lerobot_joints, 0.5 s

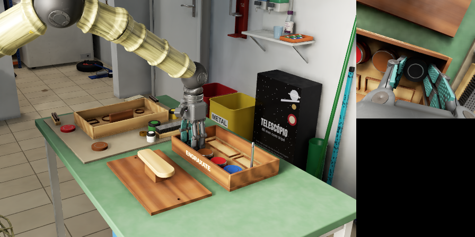R joints 127 30 20 81 -43 -56 7, 857 -398 41, -1 -1 -100, -13 99 -1, 53. Torso joints 526. Camera 291 -1533 633, 38 85 -37, 91 -41 0
{"j1.pos": 126.8, "j2.pos": 30.5, "j3.pos": 19.6, "j4.pos": 81.0, "j5.pos": -42.5, "j6.pos": -56.2, "j7.pos": 7.1, "grip.pos": 47, "t1.pos": 526.1}

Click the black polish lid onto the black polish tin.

{"j1.pos": 127.1, "j2.pos": 30.5, "j3.pos": 19.5, "j4.pos": 81.1, "j5.pos": -42.1, "j6.pos": -56.7, "j7.pos": 6.8, "grip.pos": 61, "t1.pos": 525.5}
